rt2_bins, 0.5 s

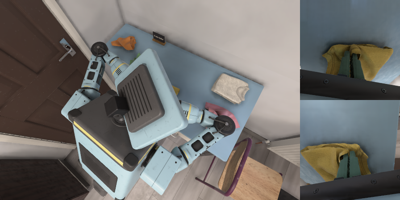R 379 -52 851, 37 15 -92, -93 7 -36, 2. L 392 66 855, 38 -17 -91, 93 6 37, 4. Base. Camera 106 -243 1746, 26 30 -92, 58 -81 -10

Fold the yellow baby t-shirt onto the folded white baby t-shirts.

0 127 128 129 129 137 130 216 127 128 129 129 137 128 216 128 128 128
